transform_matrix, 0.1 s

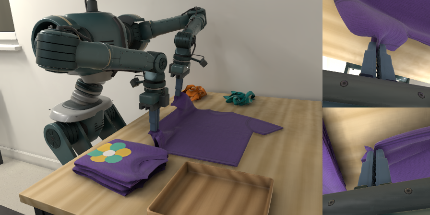R 354 -152 865, -6 0 -100, 0 100 0, 2. L 321 121 905, -14 -1 -99, 11 -99 -1, 4. Base. Camera 760 -880 1203, -44 84 -31, 89 45 -4
right matrix: -0.998 -0.004 -0.055 0.354 -0.004 1.000 0.003 -0.152 0.055 0.003 -0.998 0.865; gripper: 0.002
left matrix: 0.984 0.114 -0.136 0.321 0.114 -0.993 -0.009 0.121 -0.136 -0.007 -0.991 0.905; gripper: 0.004
base: 0.000 0.000 0.000

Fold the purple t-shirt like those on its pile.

right matrix: -0.990 -0.004 -0.143 0.369 -0.005 1.000 0.006 -0.152 0.143 0.007 -0.990 0.870; gripper: 0.001
left matrix: 0.985 0.010 -0.175 0.353 0.012 -1.000 0.008 0.120 -0.174 -0.010 -0.985 0.914; gripper: 0.002
